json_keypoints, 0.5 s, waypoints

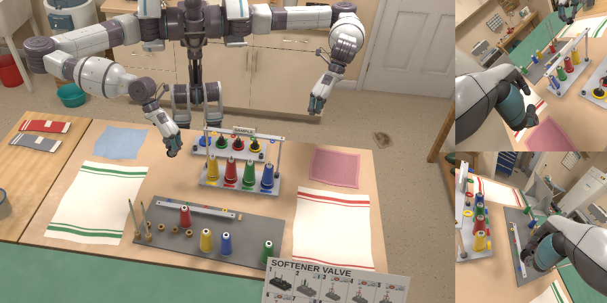R 599 -134 263, 1 1 -100, 84 54 1, 16, tips 22 39 153, 34 75 154, 9 75 155. L 524 454 335, 0 0 -100, -77 64 0, 15, tips 24 -33 134, 26 -82 136, 8 -55 93. Base. Camera 1786 -71 1372, -71 9 -69, 12 99 1
{"right": {"points": [598.2, -135.5, 382.8, 584.3, -143.9, 262.5, 614.3, -124.7, 263.0], "thumb": [21.7, 38.7, 153.5], "index": [33.8, 74.7, 154.4], "middle": [8.8, 74.8, 155.1]}, "left": {"points": [524.2, 454.1, 455.0, 510.7, 465.3, 335.0, 537.3, 443.1, 335.0], "thumb": [23.8, -33.5, 133.6], "index": [25.6, -82.5, 135.6], "middle": [8.5, -54.5, 92.9]}, "base": [0.0, 0.0, 0.000]}

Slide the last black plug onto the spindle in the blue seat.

{"right": {"points": [488.4, -95.6, 418.9, 484.5, -104.0, 298.8, 492.3, -84.6, 299.0], "thumb": [22.6, 51.9, 149.7], "index": [32.8, 69.6, 152.7], "middle": [8.7, 67.1, 152.1]}, "left": {"points": [524.2, 454.0, 455.0, 510.7, 465.3, 335.0, 537.4, 443.1, 334.9], "thumb": [23.9, -33.0, 133.4], "index": [25.3, -82.4, 135.5], "middle": [8.4, -54.6, 93.0]}, "base": [0.1, 0.0, 0.000]}
